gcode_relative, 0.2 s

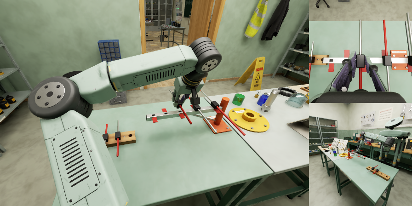R 687 -181 975, 45 4 -89, 6 -100 -1, 23. Base. Camera 243 -12 1295, 80 -11 -58, -14 -99 0

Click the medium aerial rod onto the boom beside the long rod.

G91 G1 X0.3 Y-10.0 Z-9.6 A0.0 B0.0 C0.0 S0.3
